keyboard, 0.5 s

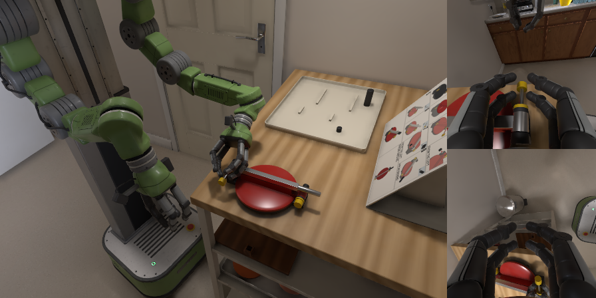R -152 547 417, 27 94 -22, -73 34 59, 14, tips 18 -15 147, 18 15 146, -18 14 147, -18 -15 147. L -42 591 608, -37 41 -84, -87 16 46, 17, tips 19 17 147, 18 -16 146, -18 -16 147, -18 16 147. Base. Camera 671, -5 64 77, 100 7 0

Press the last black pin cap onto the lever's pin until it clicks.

R> x1 L> d4 r26 w5 i1 l2 z9 thumb 0 5 0 index 0 -5 0 middle 0 -6 0 ring 0 5 0
